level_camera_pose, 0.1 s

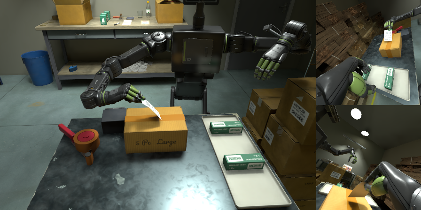R -68 463 799, 88 48 4, 48 -86 -15, 0, tips 13 38 123, 17 50 125, 6 44 69, -10 42 61, -21 40 55. L 442 382 867, -21 98 1, 70 14 70, 44, tips 15 -17 124, 21 -76 125, 4 -76 125, -13 -77 121, -28 -79 109. Base. Camera 680, 0 53 85, 100 0 0
R483616450588548504548414485000t500500500i500500500m500500500r500500500l500500500 L611595467479598501570514570044t500500500i500500500m500500500r500500500l500500500 B500500500

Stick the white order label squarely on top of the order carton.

Rt501501500i500499499r500499501l500499501 L611595467479598501570514570045
